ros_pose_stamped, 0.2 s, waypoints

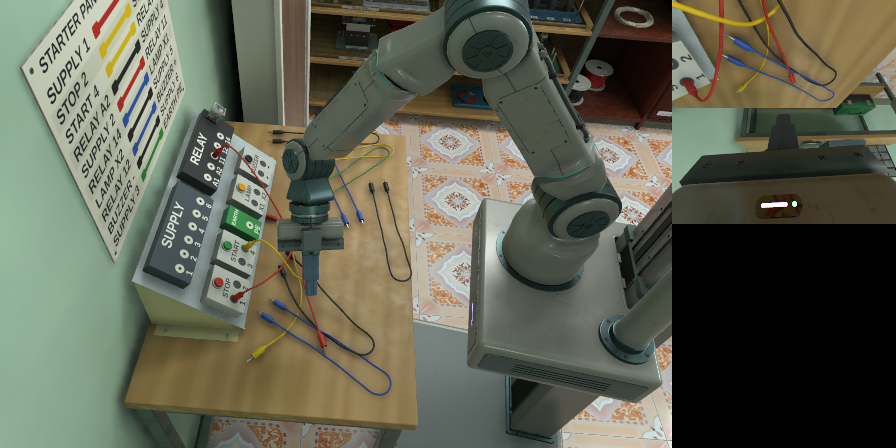R 465 177 928, -17 59 -79, -96 -29 -1, 0. Base. Camera 366 653 1692, 9 -63 -77, -98 -20 6
pose: {position: {x: 0.4645, y: 0.1772, z: 0.9285}, orientation: {x: -0.761, y: 0.562, z: 0.259, w: 0.196}}
gripper: {position: 0.0000}
base: {forward: 0.0000, left: 0.0000, turn_left: 0.000}

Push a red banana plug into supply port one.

pose: {position: {x: 0.4446, y: 0.1957, z: 0.8855}, orientation: {x: -0.788, y: 0.487, z: 0.318, w: 0.200}}
